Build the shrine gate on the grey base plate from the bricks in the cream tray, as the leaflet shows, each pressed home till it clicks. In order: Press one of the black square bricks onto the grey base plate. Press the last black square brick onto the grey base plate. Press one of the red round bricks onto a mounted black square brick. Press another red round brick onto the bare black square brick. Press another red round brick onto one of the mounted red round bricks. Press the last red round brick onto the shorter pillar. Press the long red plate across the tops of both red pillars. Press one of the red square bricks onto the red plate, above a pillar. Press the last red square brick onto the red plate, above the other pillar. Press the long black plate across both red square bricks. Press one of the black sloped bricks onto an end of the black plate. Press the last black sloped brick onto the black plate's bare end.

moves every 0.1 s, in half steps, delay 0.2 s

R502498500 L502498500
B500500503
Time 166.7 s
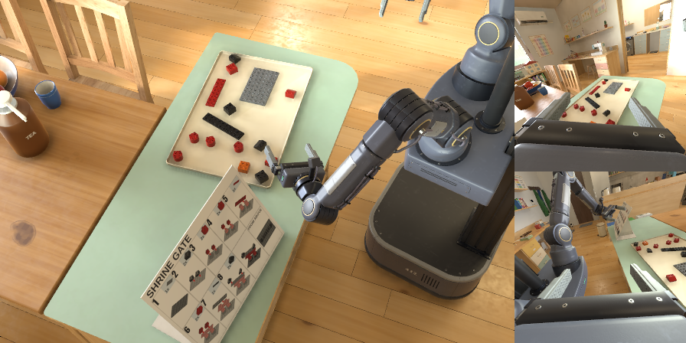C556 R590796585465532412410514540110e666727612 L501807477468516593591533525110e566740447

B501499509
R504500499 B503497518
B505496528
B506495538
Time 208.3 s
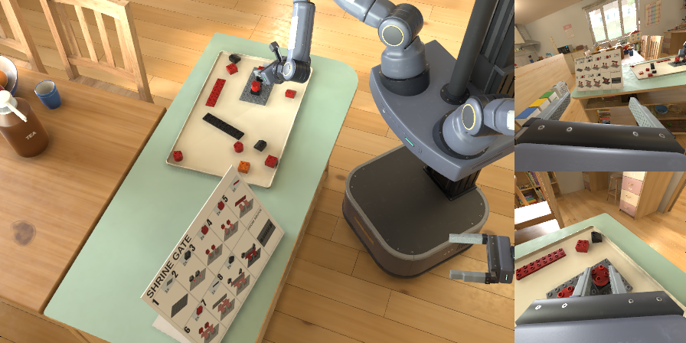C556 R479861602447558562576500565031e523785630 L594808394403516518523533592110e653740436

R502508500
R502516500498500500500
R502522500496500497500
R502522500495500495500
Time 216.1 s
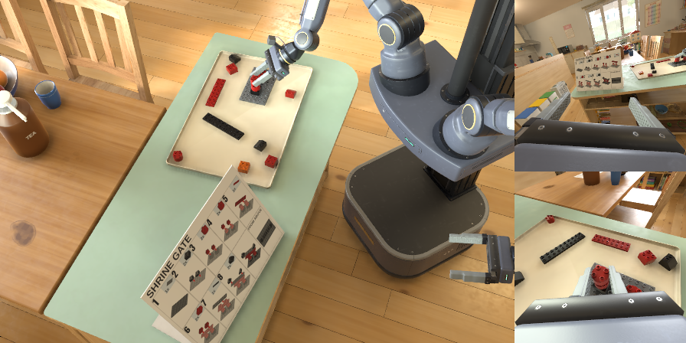C556 R473856584421559484480500598031e545768645 L594808394403516518523533592110e653741436

R502498500
hold
R502502500
R502508500
hold
R500504502
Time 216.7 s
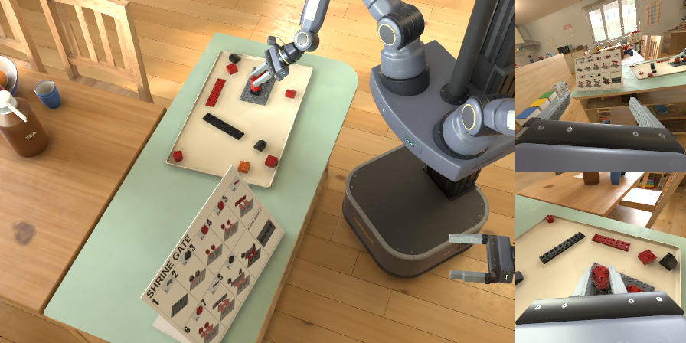C556 R473857584421559485481500598031e545768645 L594808394403516518523533592110e652740436

R500508500
R502516500500500498500
R502522500499500494500
R502524500
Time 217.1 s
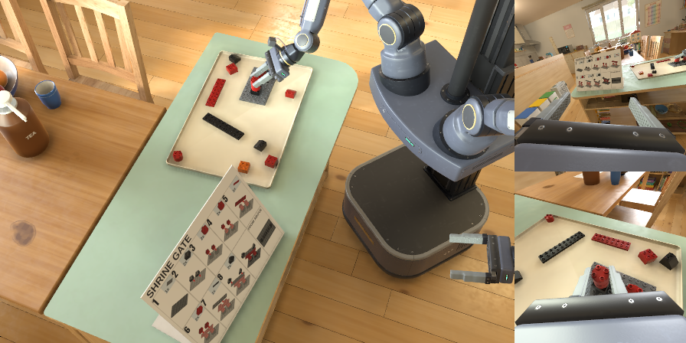C556 R473858584421559485481499598031e544770645 L594808394403516518523533592110e652740436

hold
hold
R502522500502500492500
hold
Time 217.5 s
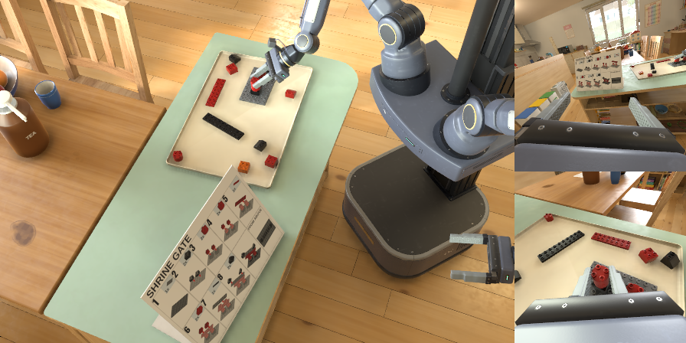C556 R473859584421559485481500598031e544771646 L594808394403516518523533592110e652741436

R502520500499500494500
hold
hold
R502510500498500498500
R502504500498500500515
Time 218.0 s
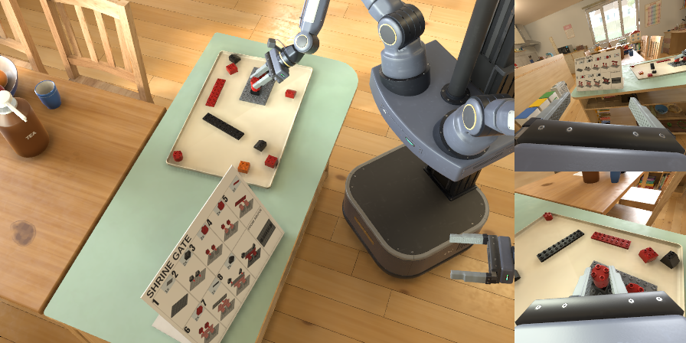C556 R473859584421559485481499598031e543771645 L594808394403516518523533592110e652741436

R500502500
R500502500500500500500
hold
hold
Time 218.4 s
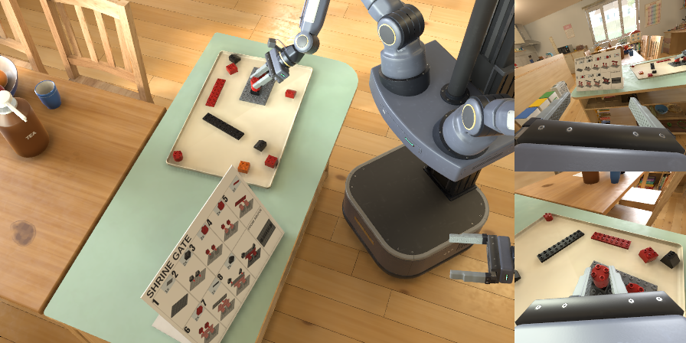C556 R473859584421559485481500598031e544771646 L594808394403516518523533592110e653741436

R502498500
hold
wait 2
R500480500498500500496
R498460498
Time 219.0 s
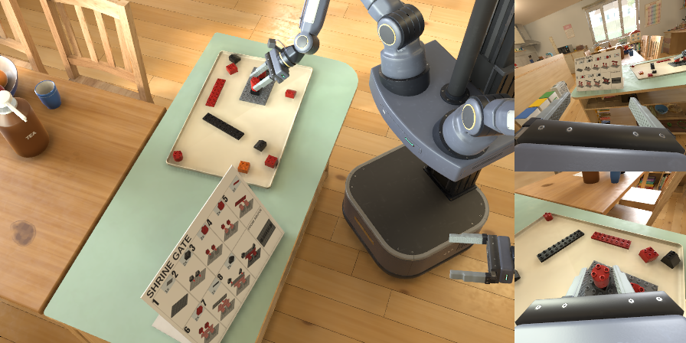C556 R473859584421559485481499598046e544771645 L594808394403516518523533592110e652740436

R487446485500496500500
R472444470500492500500
R453464450500488500500
R440484435500486500500
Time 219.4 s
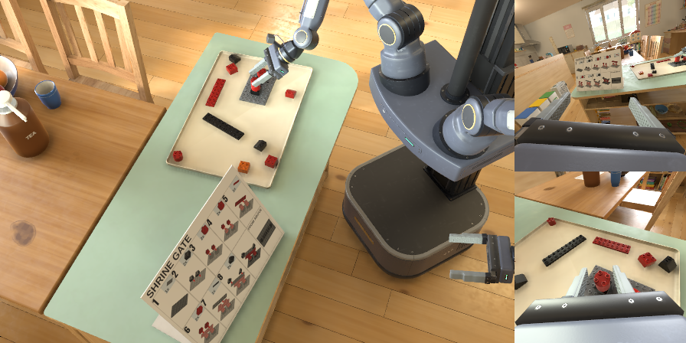C556 R472852583421559484480500598044e545764643 L594808394403516518523533592110e652740436

R433504427500484500500
R431512427500484502500
R433516427500486502500
R435516427500488500500
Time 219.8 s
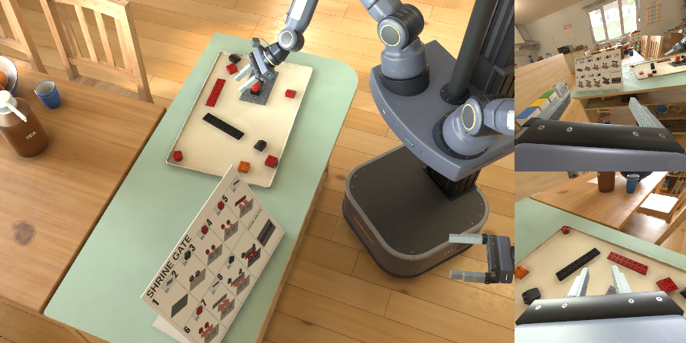C556 R460848570423559476470500595042e537762634 L594808394403516518523533592110e653740436

R435518427500488500500
R433518427500488500500
R433518429500490500500
R435516429500490500500
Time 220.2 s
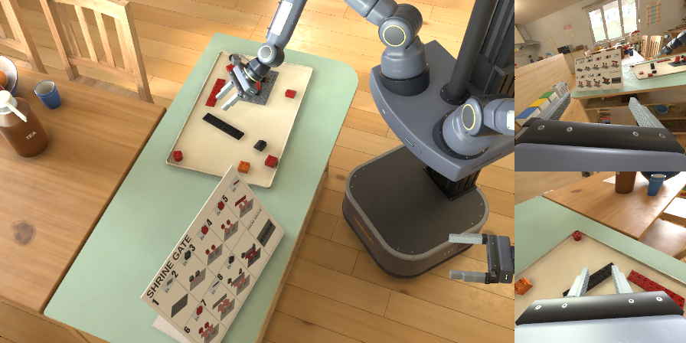C556 R445852554426559468461500592042e524769623 L594808394403516518523533592110e653740436

R433516429500490500500
R433518431500492502500
R433518429500492502500
R436518434500494500500
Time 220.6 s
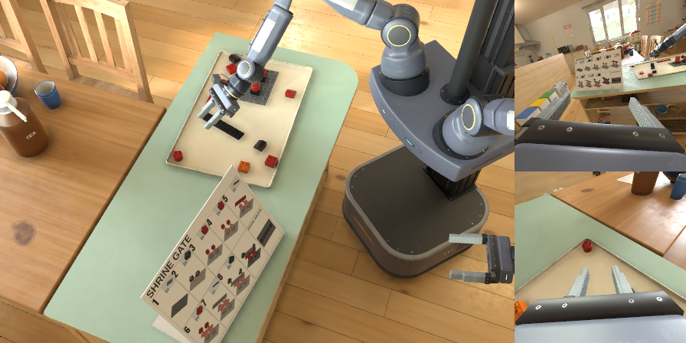C556 R430856538429559463454500589042e515775607 L594808394403516518523533592110e653740436

R440514437500494500500
R446512444
R459508459500498500500
R472504470
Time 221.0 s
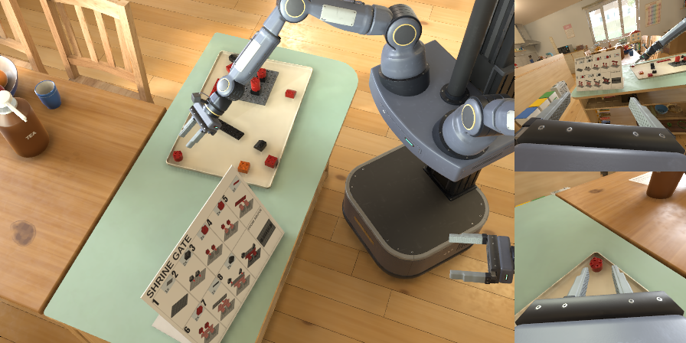C556 R416860523431559459449500586042e509779583 L594808394403516518523533592110e653740436

R484502487
R496500497500500502500
hold
hold
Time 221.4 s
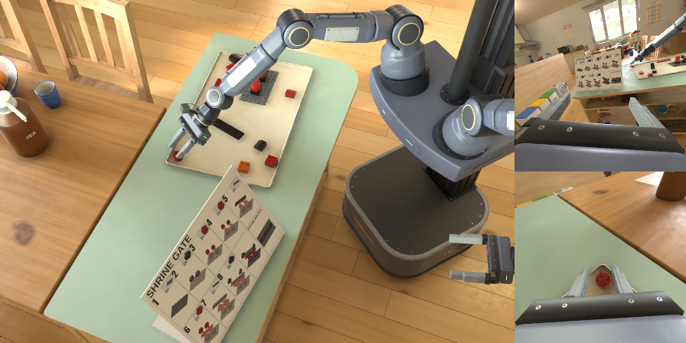C556 R410862516431559458448500585042e510783565 L594808394403516518523533592110e653740436

R502520502
R501540504
R501540504
R501522504
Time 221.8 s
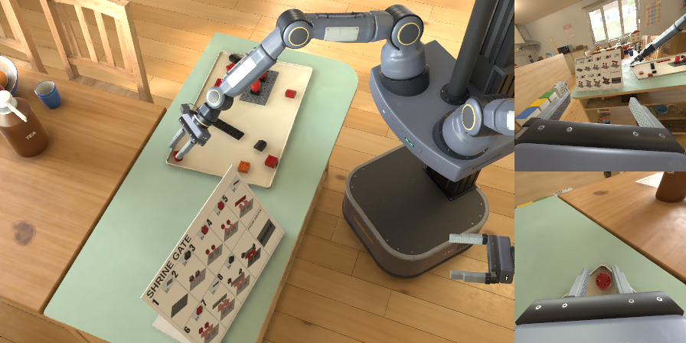C556 R409863516431559458448500585042e509784567 L594808394403516518523533592110e653740436

R502510502
hold
hold
R502498500498500500460
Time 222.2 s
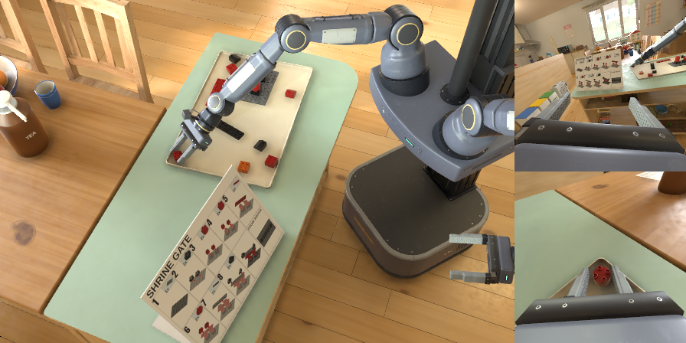C556 R409869516431559458448500585042e508790568 L594808394403516518523533592110e653740436

R502498502498500500460
R502498502500500500460
hold
R502498500500500500469
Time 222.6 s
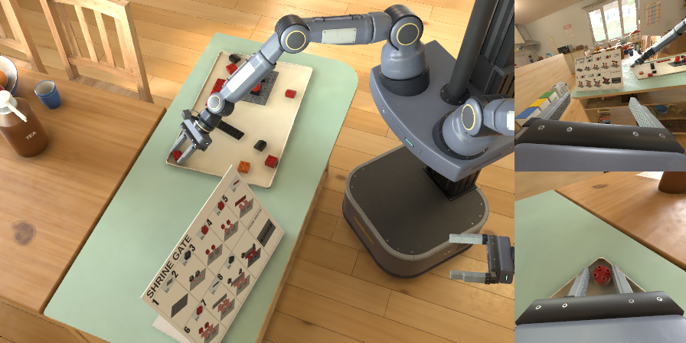C556 R409869516431559457448500585035e508790569 L594808394403516518523533592110e653740436

hold
hold
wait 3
R510486512
R518474524500502500500
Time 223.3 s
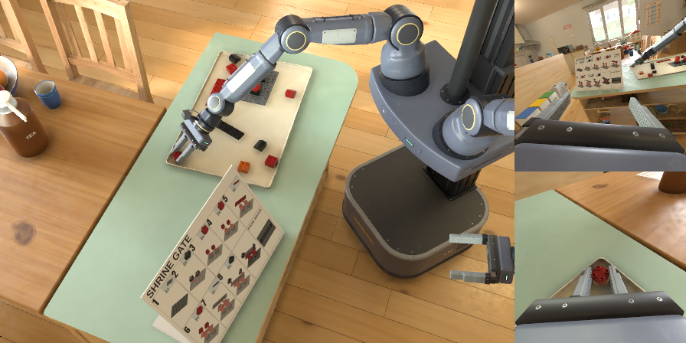C556 R409869516431559458448500585031e508790568 L594808394403516518523533592110e653740436

R534470544500506500500
R549476557500506498500
R559474571498508500500e509484633
R564476576498508500500e520484622
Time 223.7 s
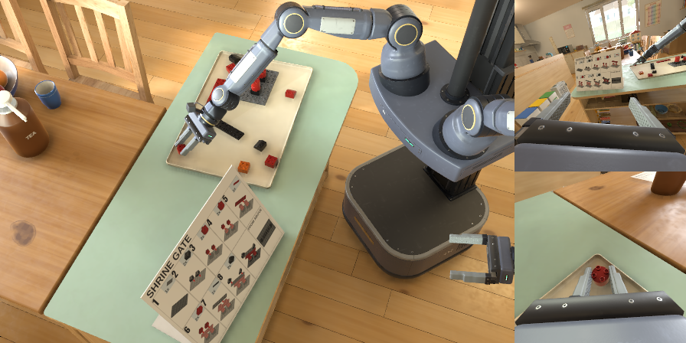C556 R413866521430559459450500586031e508785578 L594808394403516518523533592110e653740436

R567476581500510500500
R569478582500510500500
R567480579500510500500
R569480584500510500500
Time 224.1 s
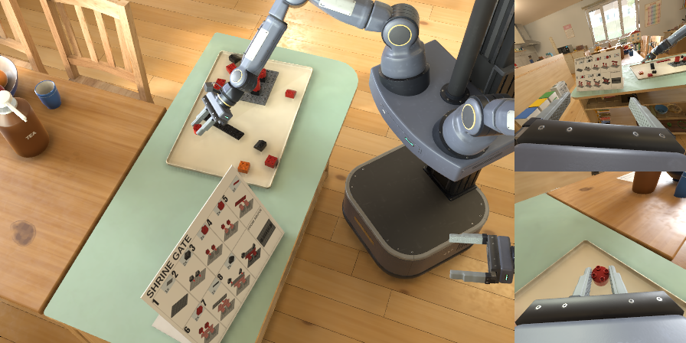C556 R428860538427559465456500590031e512781605 L594808394403516519523533592110e653740436

R567482583498510500500
R567482583498510500500
R565482581500510500500
R569480584500510500500
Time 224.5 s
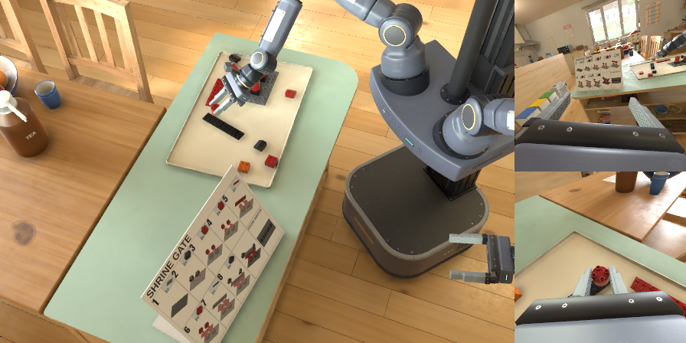C556 R442856556425558470463500593031e522776624 L594808394403516519523533592110e653740436

R569480584500510500500
R567480581500510500500
R565482581500510500500
R565482581500510500500
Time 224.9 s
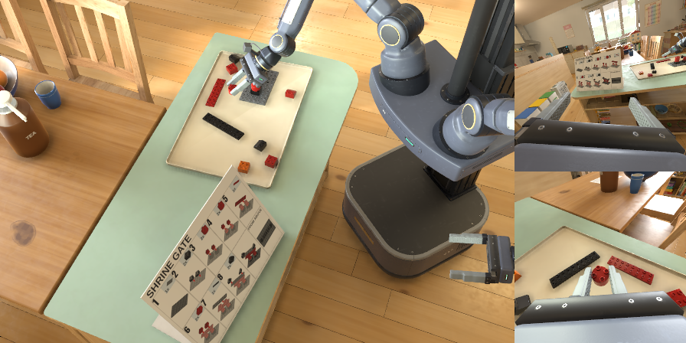C556 R456851573423558476470500595031e535770637 L594808394403516518523533592110e653740436

R567486581500510500500
R567492581500510500500
R555510569500508500500
R542528554500506500500
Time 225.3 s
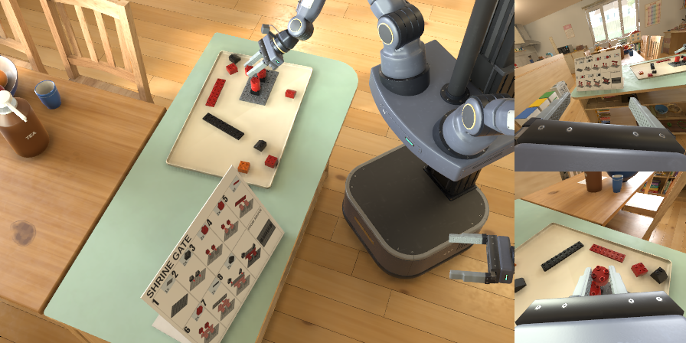C556 R471848590421558481477500597031e552763647 L594808394403516518523533592110e652740436

R525540530
R512540511500502500500
R504526503
R500508500
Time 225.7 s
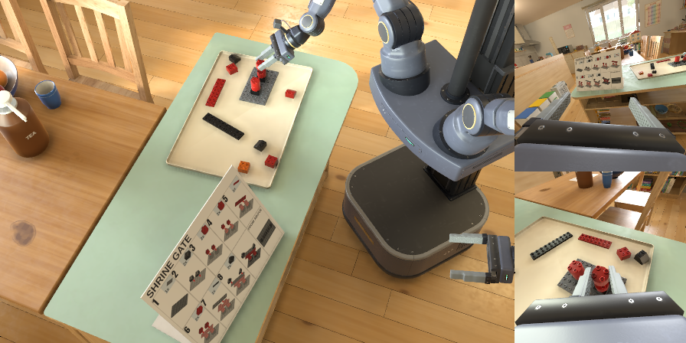C556 R478853599420558484480500598031e563768654 L594808394403516518523533592110e653740436

hold
hold
R502504500
R502508500
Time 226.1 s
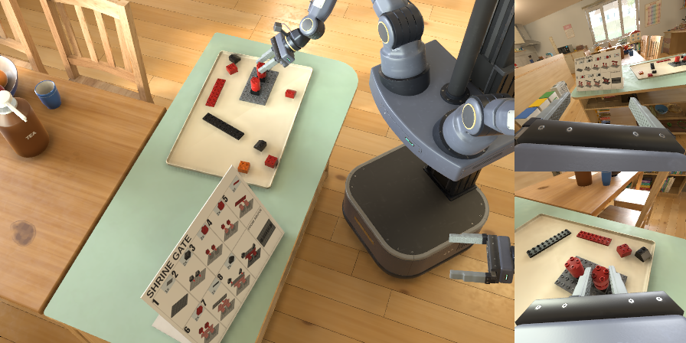C556 R478856600420558485481500598031e562771656 L594808394403516518523533592110e653740436

R500506500
R500504500
R500508500500500498500
R502514500
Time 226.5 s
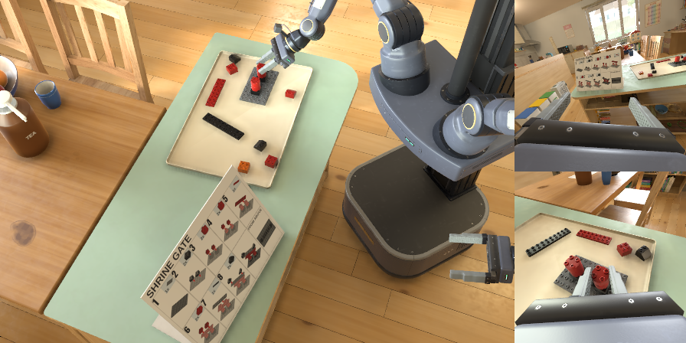C556 R478857600420558485481500598031e562773656 L594808394403516518523533592110e653740436

R502520500499500496500
R502522500499500494500
R502524502
hold
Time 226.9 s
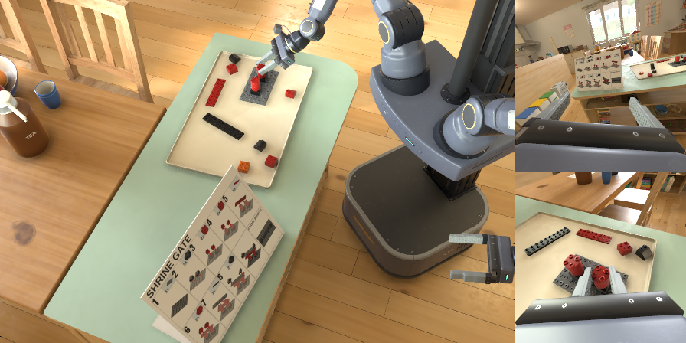C556 R478858600420559485481500598031e561774656 L594808394403516518523533592110e652740436

hold
hold
R502510500498500498500
R502502502498500500515
hold
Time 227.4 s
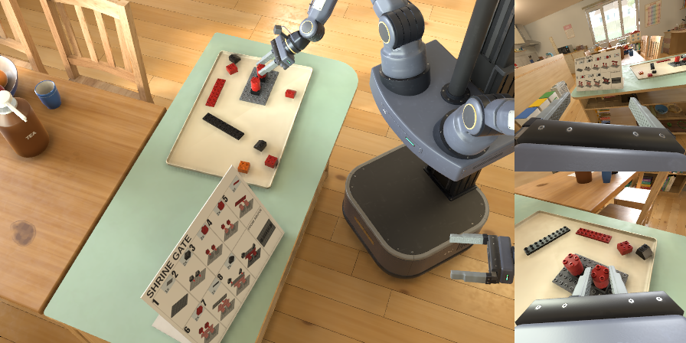C556 R478859600421559485481499598031e561774656 L594808394403516518523533592110e653740436

R500500500
hold
hold
R502500502
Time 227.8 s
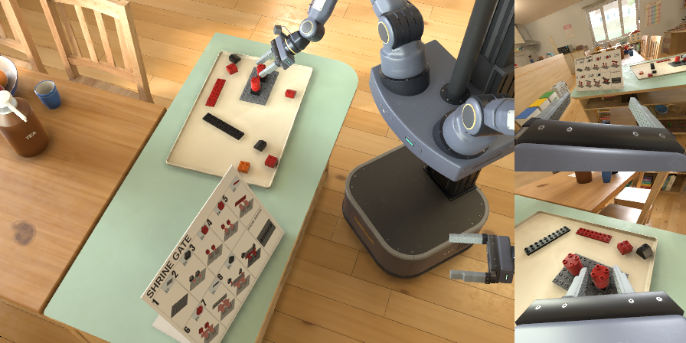C556 R478859599421559484481500598046e561775657 L594808394403516518523533592110e653740436

hold
hold
hold
R500478500
R493458496500494502500
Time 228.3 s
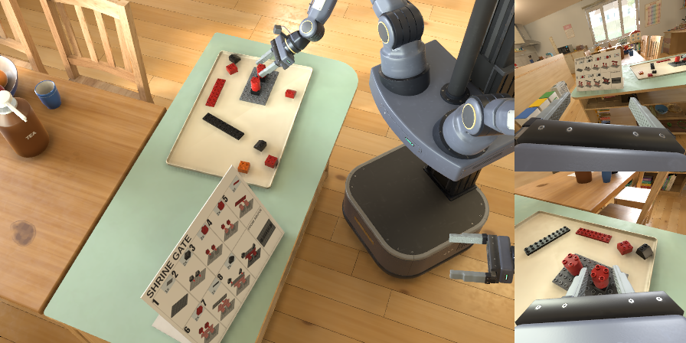C556 R478859600421559484481500598046e561774657 L594808394403516518523533592110e652740436

R472456488500478502500
R449468481500462500500
R432486474500450500500
R424502472500442500500
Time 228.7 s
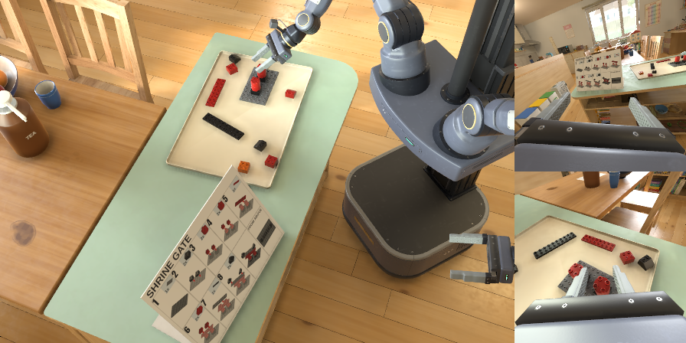C556 R474852598422558476471500596046e562768655 L594808394403516518523533592110e653740436

R424514472500440500500
R426516473500440500500
R428518473500440500500e424582480
R428520475500440500500
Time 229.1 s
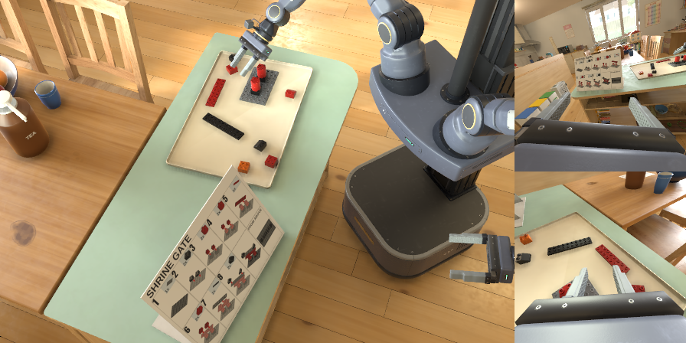C556 R458853592439559447434500575046e554774653 L594808394403516518523533592110e653740436

R437522479500446500500
R446520483500454500500
R461524490500468500500
R476526495500480500500
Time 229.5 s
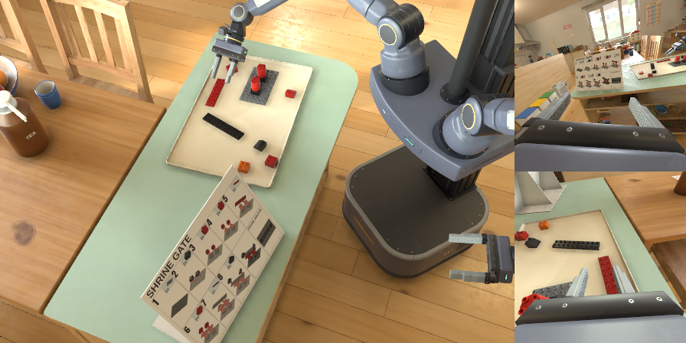C556 R443858587466559426409500542046e536792646 L594808394403516518523533592110e653740436

R490516500
hold
hold
hold
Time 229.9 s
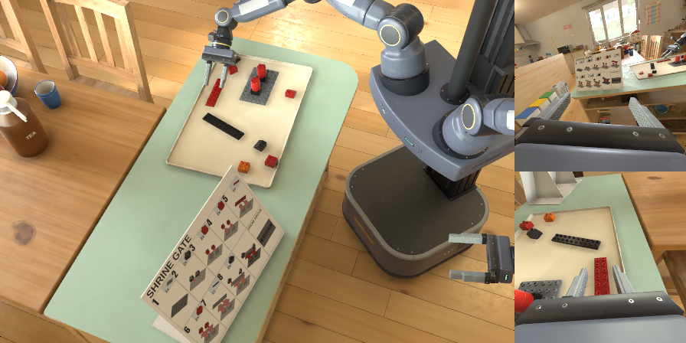C556 R438862585476558422404501529046e526802636 L594808394403516518523533592110e653740436

hold
hold
hold
R502498498
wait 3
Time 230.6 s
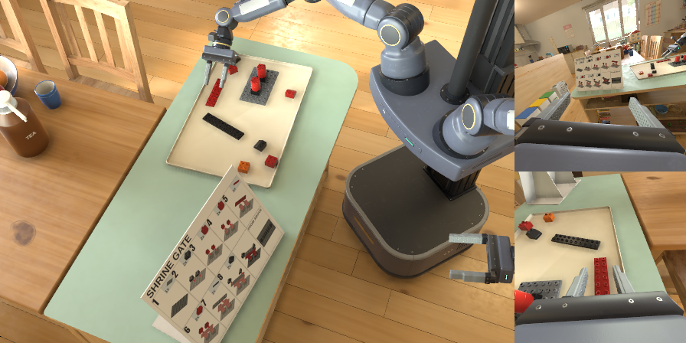C556 R439862585476559423405500530046e526801637 L594808394403516518523533592110e653740436

R502520500
R502542500
R502544500
R500528500
R502512500
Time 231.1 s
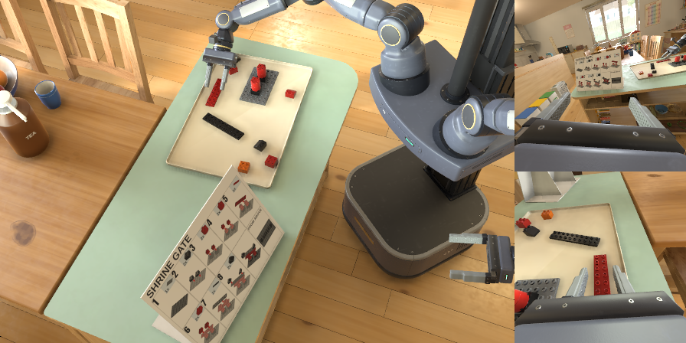C556 R439866585476559423405500530046e526804636 L594808394403516518523533592110e653740436

R502504500
hold
R502498500500500500460
R502498500500500500460
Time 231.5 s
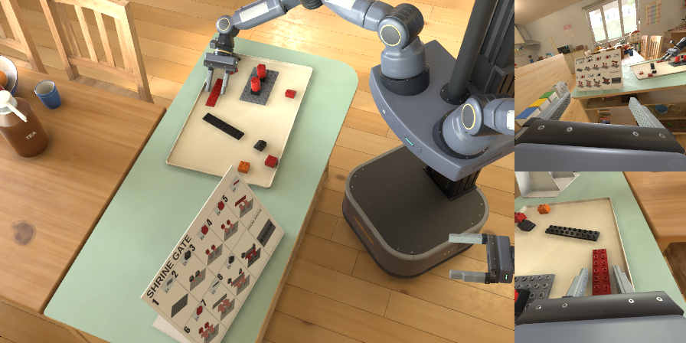C556 R439870585476559423405500530046e525807635 L594808394403516518523533592110e653740436

R502498500500500500460
hold
hold
R500498500500500500466
hold
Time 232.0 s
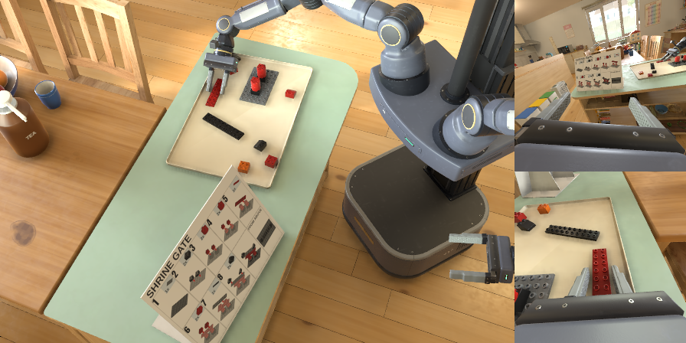C556 R439871585476559423405501530034e525807635 L594808394403516518523533592110e653740436

R502498500
hold
hold
hold
hold
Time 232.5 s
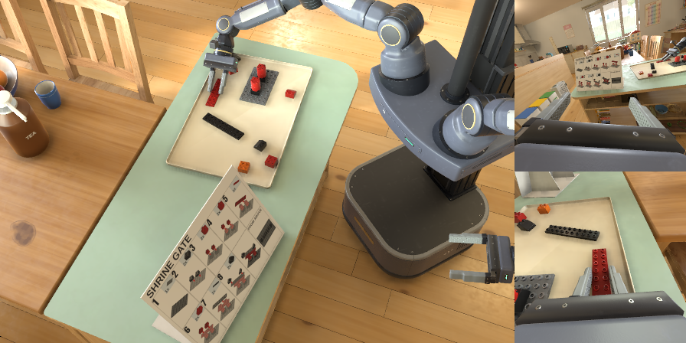C556 R439870585476559423405501530031e525807635 L594808394403516518523533592110e653740436

hold
R502478500
R506454501e509476514
R522436504
R541432508
R567436510
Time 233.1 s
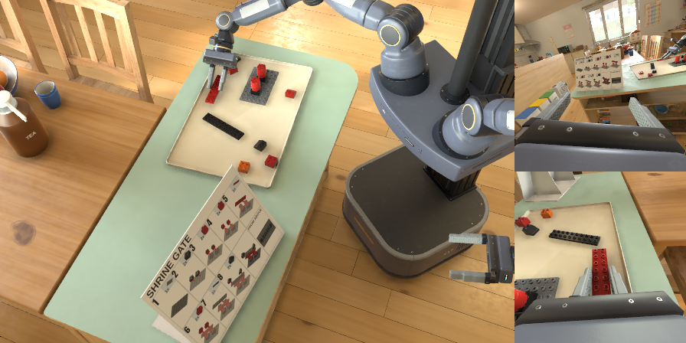C556 R439866585476559423405501530031e526804636 L594808394403516518523533592110e653740436

R591450513500502500500
R605466515
R607476516498500500500e586454550
R599484514498500500500e577466540
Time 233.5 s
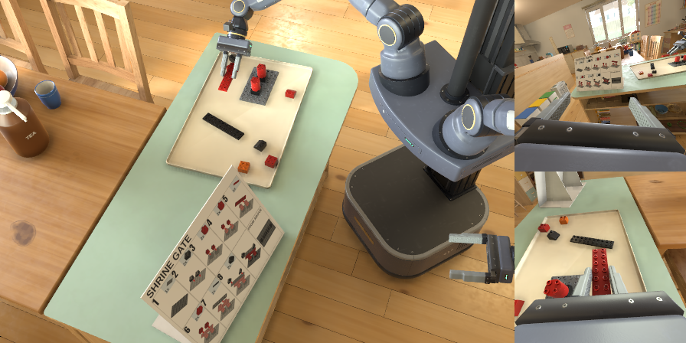C556 R455853588475559424405500532031e538790647 L594808394403516518523533592110e653741436

R585492511e567474530
R560504508e545488519
R536514505e524500511
R518512502e511506506
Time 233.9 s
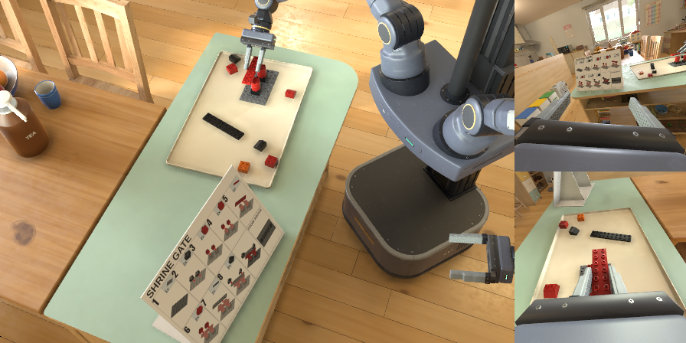C556 R474850590474559423405500532031e555781656 L594808394403516518523533592110e653741436

hold
hold
hold
R502504502500502500500
R502508502
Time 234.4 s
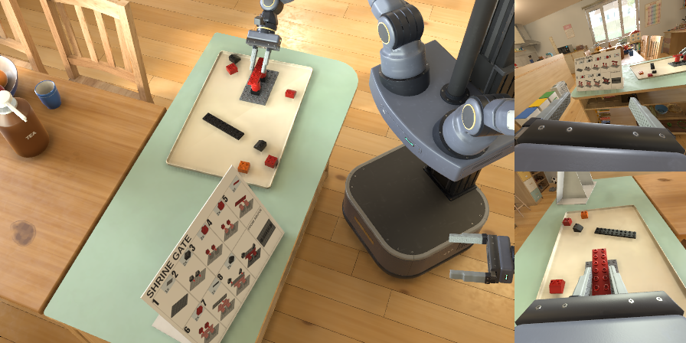C556 R477852591475559423405500532031e558781657 L594808394403516518523533592110e652741436

R502508500
R502504500
R502508500
R502514500502500498500
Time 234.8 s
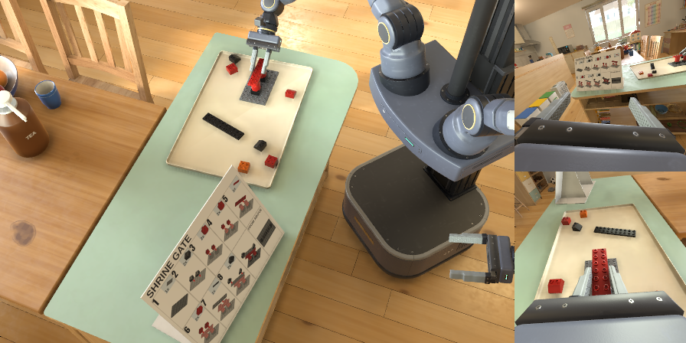C556 R477854591474558423405500533031e558782658 L594808394403516518523533592110e652741436

R502520502505500497500
R502526502507500497500
hold
R502520502
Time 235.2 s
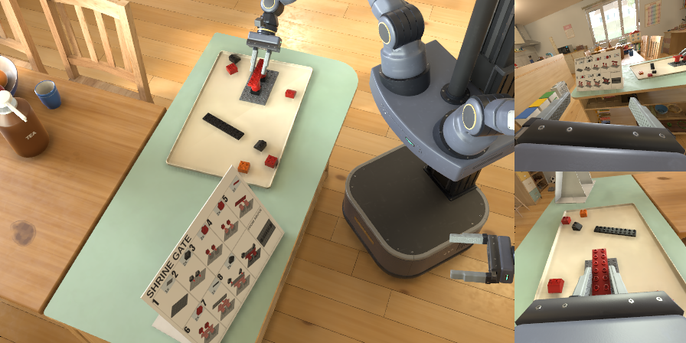C556 R477854591474559423405501532031e558782658 L594808394403516518523533592110e653740436

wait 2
R502510502500500498500
R502502502498500500515
R502500502
hold
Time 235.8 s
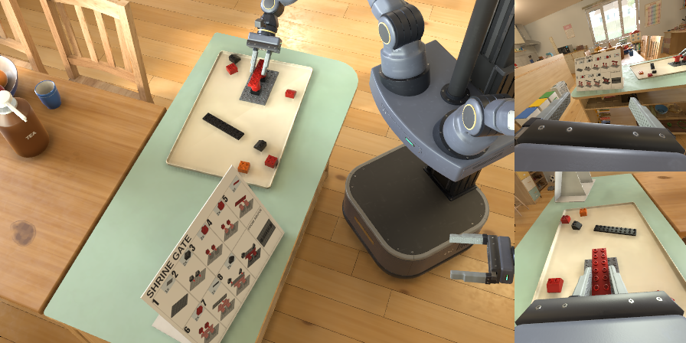C556 R477855591474559423405500532031e557783657 L594808394403516518523533592110e653741436

hold
R502498500
hold
hold
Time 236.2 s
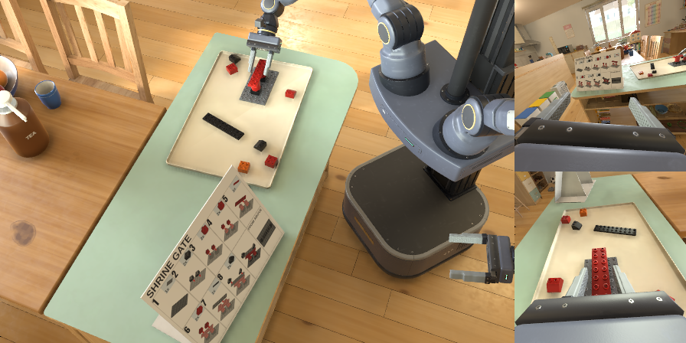C556 R477855591474558423405501532046e558783658 L594808394403516518523533592110e652741436

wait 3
R500500500
hold
R502500498
hold
hold
R499482504500502500500
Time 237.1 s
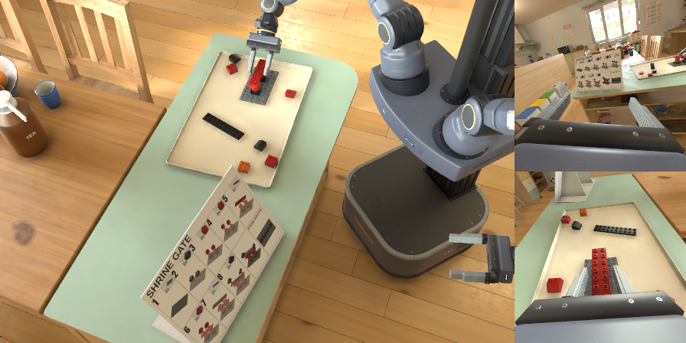C556 R477855591474559423405501532046e558783658 L594808394403516518523533592110e653741436

R495466505500506500500
R483466513500514500500
R471478523502522498500
R463490531502530498500
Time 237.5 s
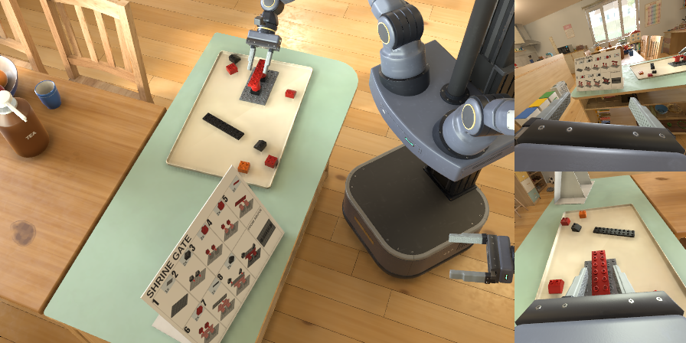C556 R477853591473559424406501533046e558780657 L594808394403516518523533592110e653740436

R458494534502534498500e504490499
R458500536502534498500
R458502536504534499500
R456504536504534499500
